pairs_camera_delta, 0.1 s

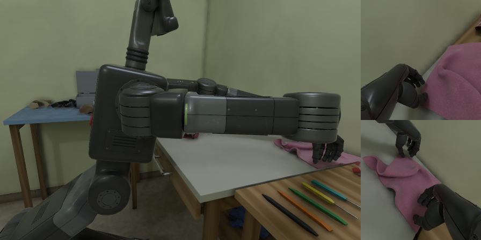R 512 143 756, -2 96 27, 81 -14 56, 31, tips 15 24 124, 21 70 125, 4 70 125, -13 70 121, -28 73 109. L 572 84 958, 33 91 25, -94 32 9, 21, tips 15 -29 124, 21 -65 125, 4 -66 125, -13 -66 122, -28 -68 110. Base. Camera 1139, 4 -96 -26

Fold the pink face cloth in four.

R: position x=-1 y=+3 z=+1 grip=+1 thumb thumb_x=+0 thumb_y=+0 thumb_z=+0 index index_x=+0 index_y=+0 index_z=+0 middle middle_x=+0 middle_y=+0 middle_z=+0 ring ring_x=+0 ring_y=+0 ring_z=+0 little little_x=+0 little_y=+0 little_z=+0 | L: position x=-1 y=+6 z=+2 grip=+1 thumb thumb_x=+0 thumb_y=+0 thumb_z=+0 middle middle_x=+0 middle_y=+0 middle_z=+0 ring ring_x=+0 ring_y=+0 ring_z=+0 little little_x=+0 little_y=+0 little_z=+0 | base forward=+0 left=+0 turn_left=+0.0
